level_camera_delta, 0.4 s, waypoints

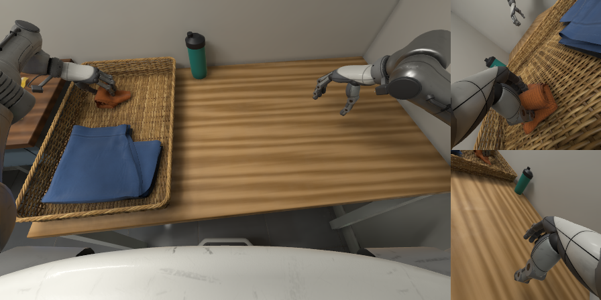R 326 437 442, 0 100 0, -58 0 81, 77, tips 11 4 134, 25 97 136, 6 98 135, -11 98 131. L -475 539 601, 18 95 25, -98 20 -7, 35, tips 14 -24 134, 25 -76 136, 6 -76 135, -11 -76 132. Base. Head 0 58. Camera 1362, 0 85 53, 100 0 0

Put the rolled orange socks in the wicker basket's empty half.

R500500500500500500499t500501500i500500500m500499500r500500500 L501499499499501499467t501482496i499511498m500507499r500506500 B500500500
